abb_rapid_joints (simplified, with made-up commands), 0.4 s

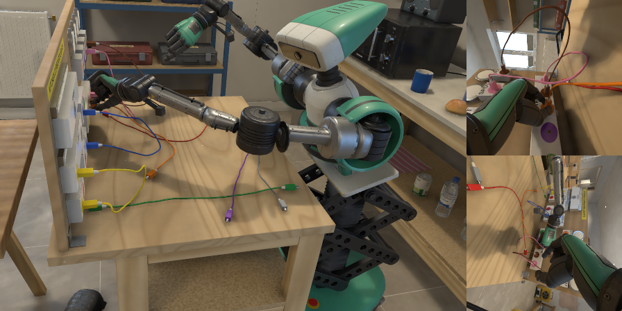R joints 146 79 -89 118 97 -64 -40, 554 -265 180, 66 -25 -71, 35 94 0, 18, tips 15 24 124, 15 70 125, 6 43 74, -10 40 66, -21 39 60. L joints 115 1 -88 47 103 -26 -64, 786 -154 62, 75 -18 -64, 1 97 -26, 0, tips 21 -42 122, 15 -62 126, 7 -45 63, -10 -43 56, -22 -42 51. Torso joints 88. Base. Camera 715 1016 569, -26 -83 -50, -96 25 9
T_ROB_R: MoveAbsJ [145.9,79.0,-89.3,118.4,97.0,-64.3,-39.8], v10, fine, tool0;
T_ROB_R: g_MoveTo 17.6;
T_ROB_R: Set_thumb [14.6,24.0,124.3];
T_ROB_R: Set_index [15.2,69.7,125.4];
T_ROB_R: Set_middle [6.0,43.5,74.3];
T_ROB_R: Set_ring [-10.1,40.4,66.2];
T_ROB_R: Set_little [-21.1,38.8,59.8];
T_ROB_L: MoveAbsJ [114.9,1.3,-87.6,46.6,103.5,-25.9,-63.6], v10, fine, tool0;
T_ROB_L: g_MoveTo 0.0;
T_ROB_L: Set_thumb [21.3,-41.8,121.9];
T_ROB_L: Set_index [15.2,-62.2,125.8];
T_ROB_L: Set_middle [6.8,-44.8,63.1];
T_ROB_L: Set_ring [-10.2,-42.7,55.9];
T_ROB_L: Set_little [-22.0,-41.9,50.8];
Set_torso [88.5];
Set_base [0.0,0.0,0.0];

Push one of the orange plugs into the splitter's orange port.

T_ROB_R: MoveAbsJ [145.7,78.5,-89.4,118.0,96.9,-64.2,-39.8], v10, fine, tool0;
T_ROB_R: g_MoveTo 17.9;
T_ROB_R: Set_thumb [14.7,23.8,124.3];
T_ROB_R: Set_index [14.6,69.6,125.4];
T_ROB_R: Set_middle [6.1,43.3,73.7];
T_ROB_R: Set_ring [-10.1,40.4,66.3];
T_ROB_R: Set_little [-21.5,38.8,59.1];
T_ROB_L: MoveAbsJ [113.4,-0.2,-85.4,41.9,105.0,-27.4,-68.4], v50, fine, tool0;
T_ROB_L: Set_thumb [20.1,-69.5,106.9];
T_ROB_L: Set_index [22.9,-25.4,106.8];
T_ROB_L: Set_middle [6.7,-44.3,63.7];
T_ROB_L: Set_ring [-10.6,-42.2,55.7];
T_ROB_L: Set_little [-21.6,-41.9,50.7];
Set_base [-0.1,0.0,0.0];
